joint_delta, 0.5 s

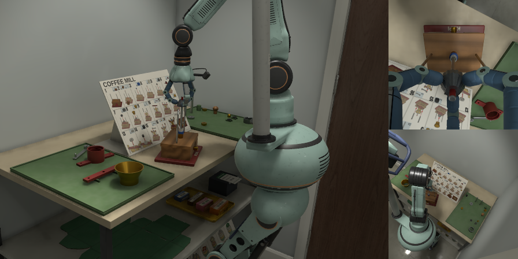R joints -31 1 134 -7 41 -48, 259 156 203, -2 -3 -100, 11 99 -3, 30, tips 0 -24 132, 19 11 132, -19 11 132. Torso joints 287. Base. Camera -533 1267 563, 52 -79 -32, -82 -56 6

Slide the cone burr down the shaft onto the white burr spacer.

R506569527483402516485t500505497i493496496m508497496 B500500500
